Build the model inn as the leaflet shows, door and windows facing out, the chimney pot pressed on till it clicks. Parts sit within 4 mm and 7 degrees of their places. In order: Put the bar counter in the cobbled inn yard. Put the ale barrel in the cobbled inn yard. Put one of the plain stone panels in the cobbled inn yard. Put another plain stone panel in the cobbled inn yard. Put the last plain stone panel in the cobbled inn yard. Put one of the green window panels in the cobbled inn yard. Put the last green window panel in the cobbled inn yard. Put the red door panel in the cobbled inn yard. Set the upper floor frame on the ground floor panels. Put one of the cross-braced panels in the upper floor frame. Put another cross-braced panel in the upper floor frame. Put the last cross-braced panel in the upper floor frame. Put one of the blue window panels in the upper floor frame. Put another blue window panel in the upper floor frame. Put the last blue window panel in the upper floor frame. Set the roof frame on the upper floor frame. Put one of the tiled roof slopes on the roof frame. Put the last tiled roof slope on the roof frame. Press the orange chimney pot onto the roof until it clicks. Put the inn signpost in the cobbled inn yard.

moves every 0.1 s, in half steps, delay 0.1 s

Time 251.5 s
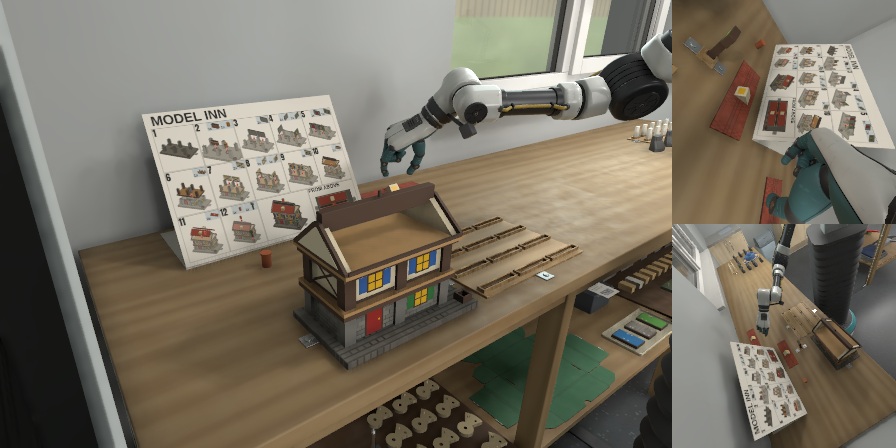C523 R535576502491591541402499479026t515518624i515575625m506543574r490540566l479539560e642528478

B487474510
B489477509
B490481508
B492485506
B495489504
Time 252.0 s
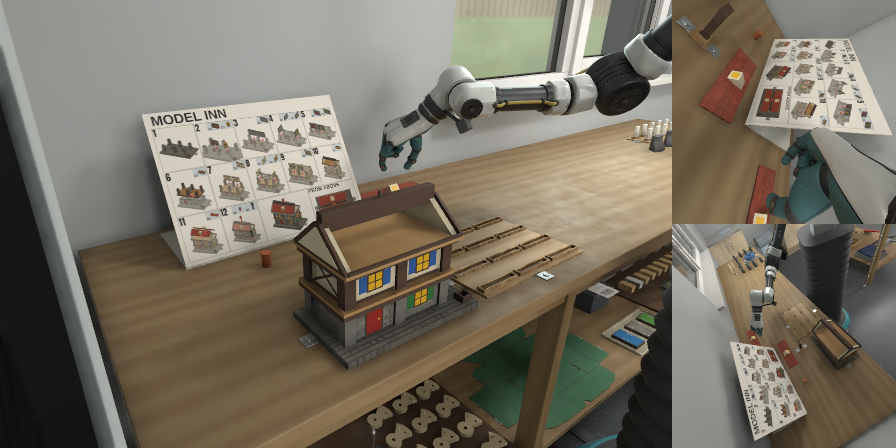C523 R535576511489591541403500476026t515518624i515575625m506543574r490540566l479539560e642528490

B496493503
hold
hold
hold
hold
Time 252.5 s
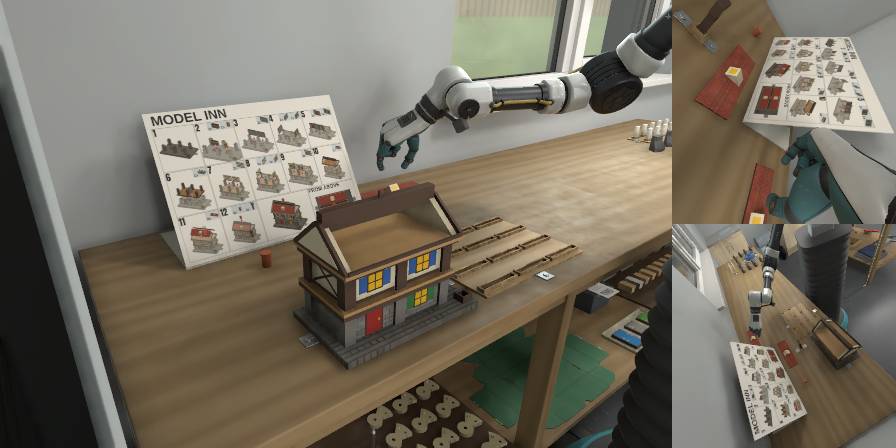C523 R534576512489591541403500475026t515518624i515575625m506543574r490540566l479539560e644528493

hold
hold
hold
hold
R509500517504492502500
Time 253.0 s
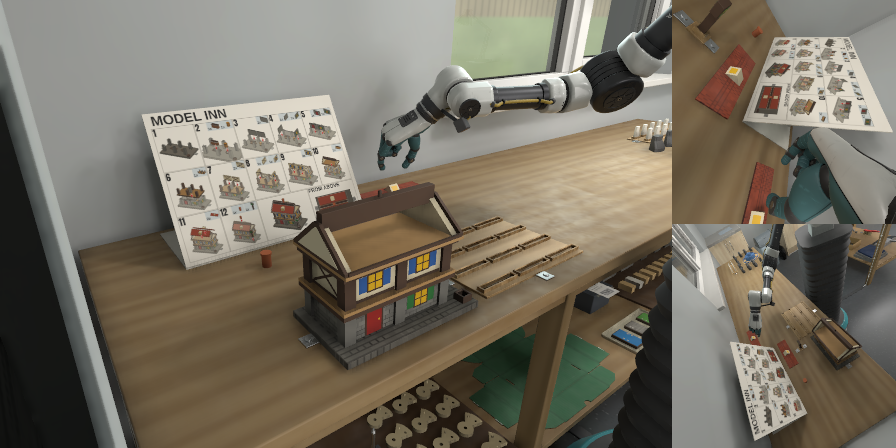C523 R534576512489591541403500475026t515518624i515575625m506543574r490540566l479539560e644528493

R513504541508482503500
R517512569514472505500
R518514581516466505500
R517512571514470507500
R514508551510478505500
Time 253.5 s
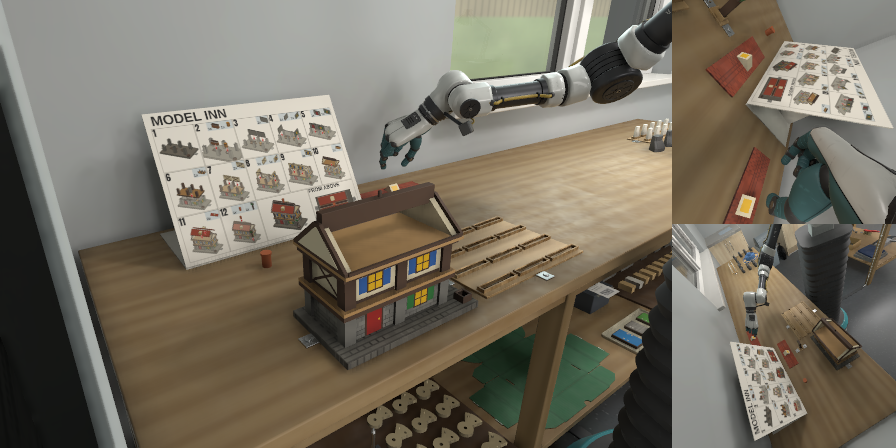C523 R536579526478586545410500457026t515518624i515575625m506543574r490540566l479539560e648522503

R515516541508482505500
R513528539506484504500
R512538529506488504500
R509540513
R508526501502498500500
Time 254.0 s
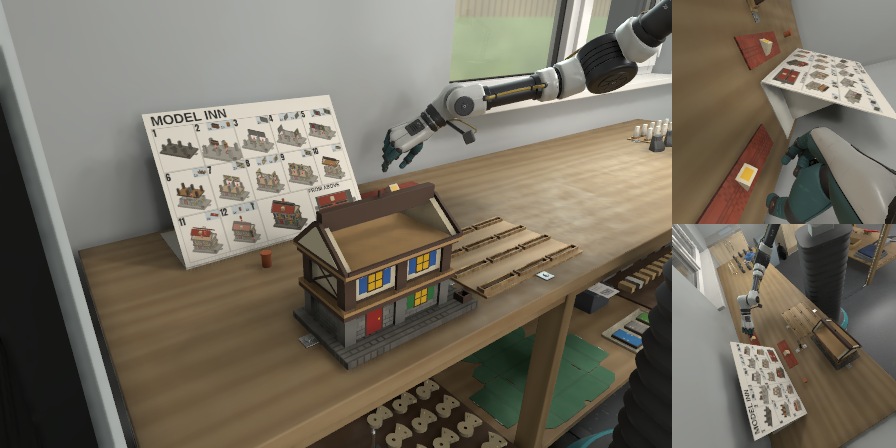C523 R538586536469583546417499445026t515518624i515575625m506543574r490540566l479539560e646521503

hold
hold
hold
R506514498500500500500
R506532498
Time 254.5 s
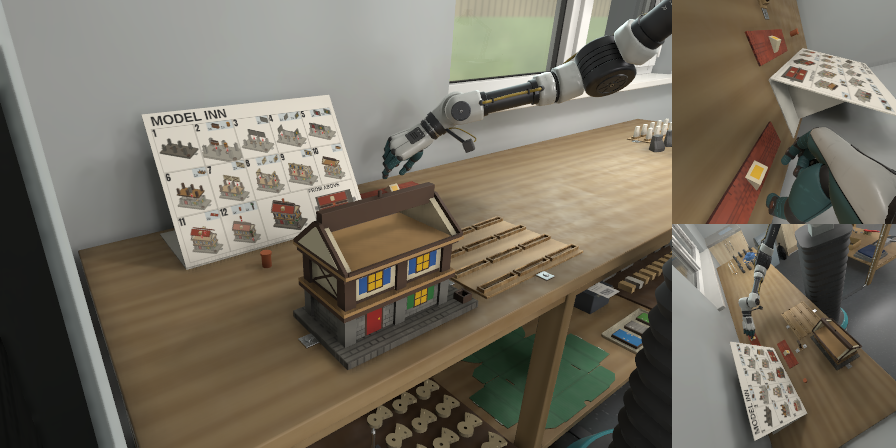C523 R538589536469583546417500444026t515518624i515575625m506543574r490540566l479539560e645521502

R506540496
R506534496
R506520496
hold
hold
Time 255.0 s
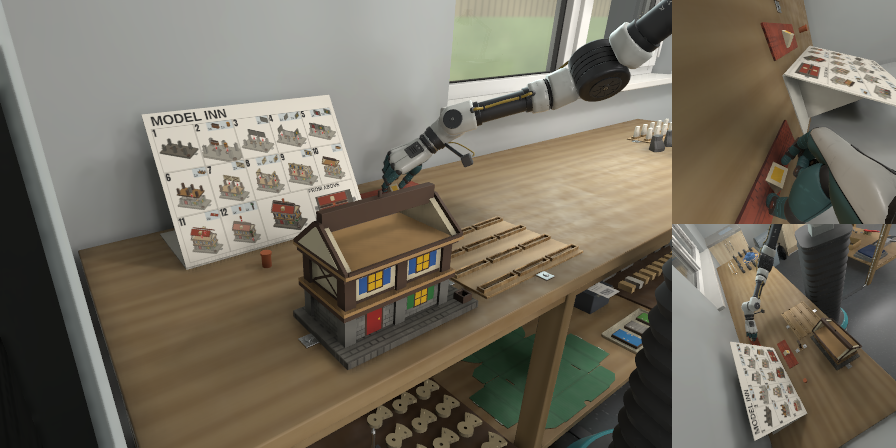C523 R538598536469583546417500444026t515518624i515575625m506543574r490540566l479539560e639522497

hold
Rt500505500i500496500
R508494497500500500500
Ri500496500
Rt500504500i500496500
Ri500496500
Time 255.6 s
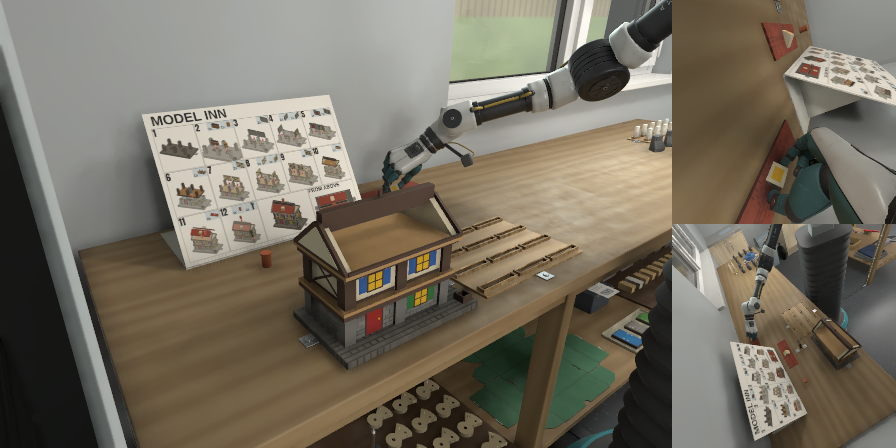C523 R538598536469583546417500444019t515523624i515571625m506543574r490540566l479539560e639522497

Rt500503500i500496500
Rt500503500i500496500
Rt500504500i500495500
Ri500495500
Rt500501500i500498500
Rt500505499i500494498m500500498r500501499l500500499
Rt501509498i501491497m500500497r500500497l501500497
R508482497m500500497
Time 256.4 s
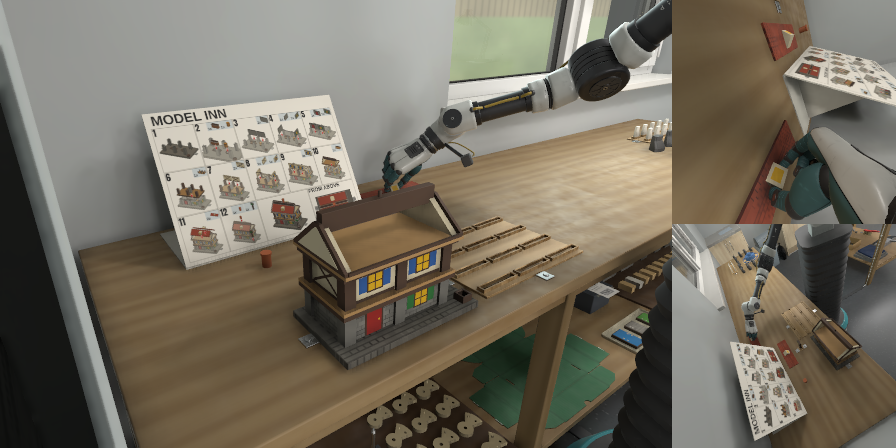C523 R538598536469583546417500444013t515527624i515565625m506544573r490540565l479539559e639522497

R506464496t501507499i501494499m500500497r500500497l501500497
R510440495502502500500t500506499i500495499m500500497r500500497l500500497
R515418487504504502500t500505499i500496499m500500497r500500497
R526412474508508505500m500500497r500501498l500501499
R535418460512512507500t500506499i501494499
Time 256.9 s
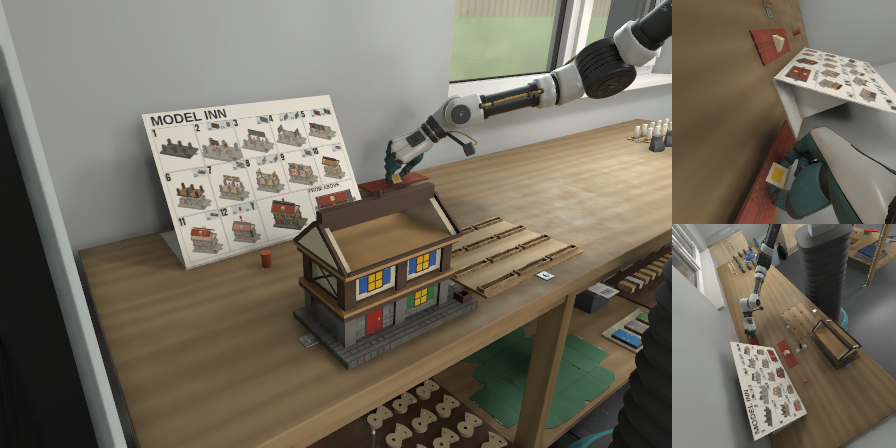C523 R540584534469582549416500446013t515527624i515566625m507544568r490540560l479539555e651521505

R544430451513516509500l500501499
R550436443515518509500t500508498i501492498m500500499r499501499l500501499
R556438438517520511500t500509498i501491498m500501498r499501498l500501498
R559438434519522511500t501510497i502490497m500500497r500501498
R561438430521522512500m500500497r500501498l500501498
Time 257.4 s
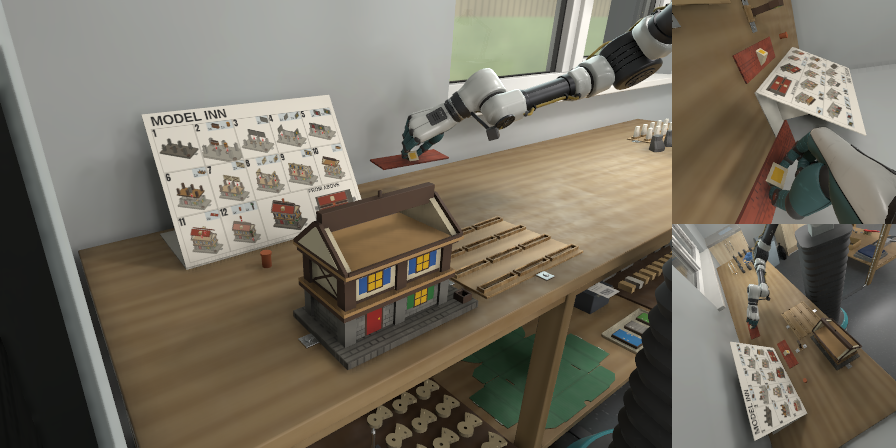C523 R550570522471573562410500457013t515527624i515566625m507544566r490541559l478541553e667518511

R559438432521522510500m500501498r500501498
R557440436520522507500i501491498
R548452451516518505500
R535466464512512505500
R521482481
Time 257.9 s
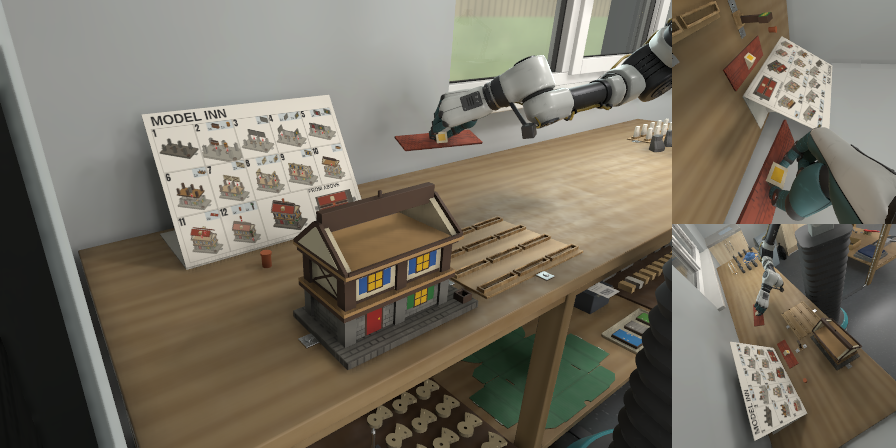C523 R562556507477560576404499472013t515527624i516566625m507545563r490542557l478542552e674527503

R511492493504504500500t500506499i500493498
R504496500t500504500i500495499m500499501r500500501l501500501
Rm500499503r500499502l501499502
Rt500505499i501496499
Rm500500503r500499502l500499502
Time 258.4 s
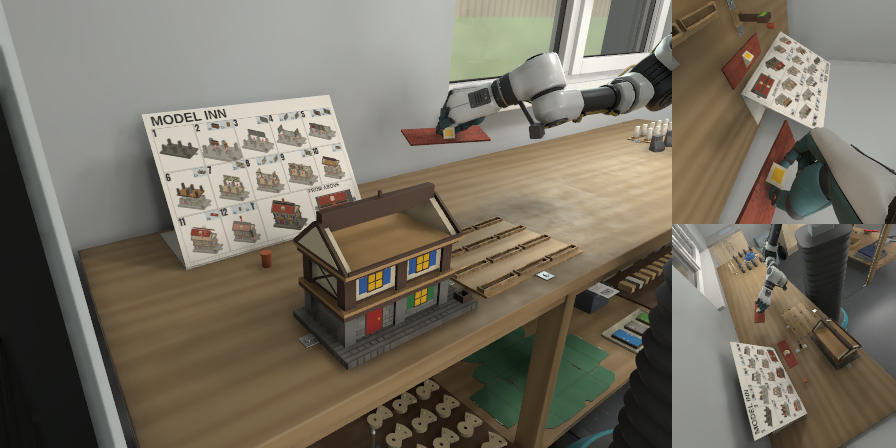C523 R564554506479559578403499474014t515527625i515566625m507544565r490542558l479541553e674529501

hold
R506498502
R506500502
hold
hold
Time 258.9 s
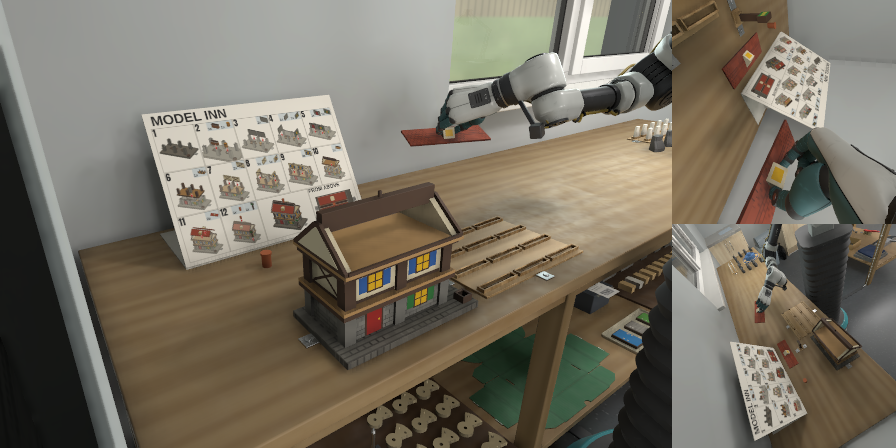C523 R564555506479559578403499474013t515527624i515566625m507544567r490541560l478540554e675529501

hold
B501500500
B504504501
B512512503
B522521506
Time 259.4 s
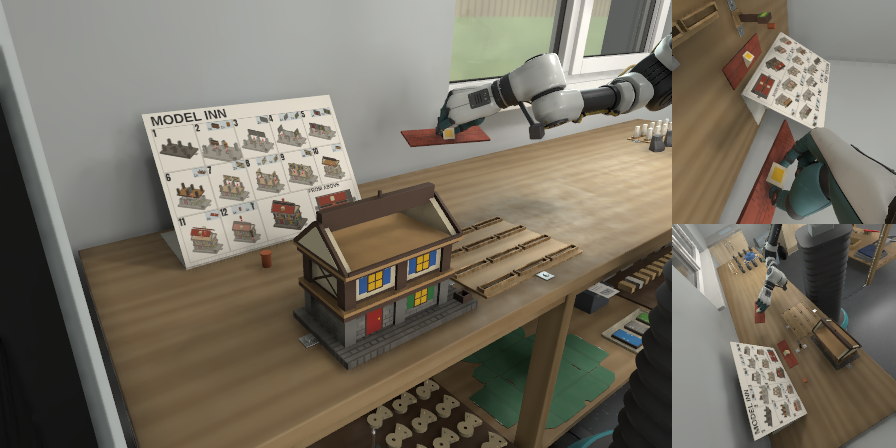C523 R563555505478559578404498474013t515527624i515566625m507544567r490541560l478540554e673529498

B532529507
B540536509
B546542510
B549544512
B548544512
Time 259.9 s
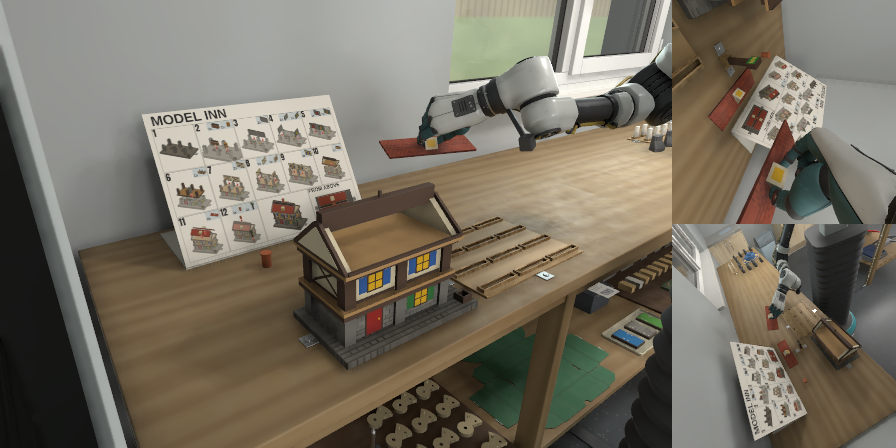C523 R541555471475558577405499470013t515527624i515566625m507544567r490541560l478540554e653531471

B545542512
B540539511
B534533509
B527526507
B519518505
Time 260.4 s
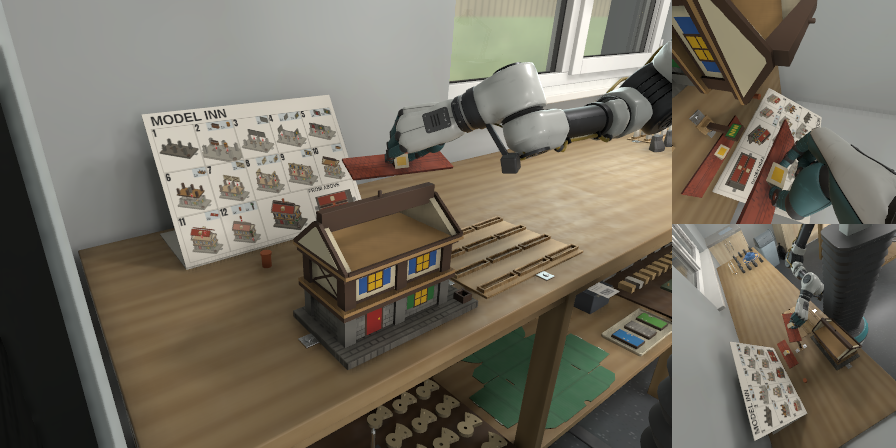C523 R527555446473558576406499467013t515527624i515566625m507544567r490541560l478540554e637530448

B509508503
B506503501
B509502502
B518506504
B528509507
